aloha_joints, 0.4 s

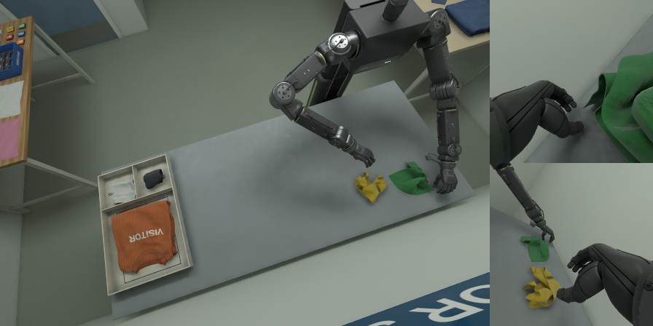R joints 75 70 -97 116 71 -14 5, 501 -180 201, 25 27 -93, 63 68 37, 41, tips 13 12 105, 18 65 105, 4 66 106, -10 66 102, -24 67 92. L joints 48 20 -59 34 -35 9 87, 715 201 24, 44 -16 -88, -83 30 -47, 26, tips 13 -20 104, 18 -59 106, 4 -59 105, -11 -59 102, -23 -61 92. Torso joints 800. Base. Camera 731 -743 1187, -36 3 -93, 27 96 -7
[0.839, 0.354, -1.038, 0.593, -0.609, 0.149, 1.526, 0.32, 0.013, -0.020, 0.104, 0.018, -0.059, 0.106, 0.004, -0.059, 0.105, -0.011, -0.059, 0.102, -0.023, -0.061, 0.092, 1.301, 1.225, -1.691, 2.022, 1.243, -0.247, 0.083, 0.50, 0.013, 0.012, 0.105, 0.018, 0.065, 0.105, 0.004, 0.066, 0.106, -0.010, 0.066, 0.102, -0.024, 0.067, 0.092, 0.800, 0.000, 0.000, 0.000]

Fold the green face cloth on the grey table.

[0.844, 0.325, -1.067, 0.603, -0.606, 0.105, 1.540, 0.33, 0.013, -0.020, 0.104, 0.018, -0.059, 0.106, 0.004, -0.059, 0.105, -0.011, -0.059, 0.102, -0.023, -0.061, 0.092, 1.301, 1.225, -1.691, 2.022, 1.242, -0.247, 0.083, 0.51, 0.013, 0.012, 0.104, 0.018, 0.065, 0.105, 0.004, 0.066, 0.105, -0.010, 0.066, 0.102, -0.024, 0.067, 0.092, 0.800, 0.000, 0.000, 0.000]
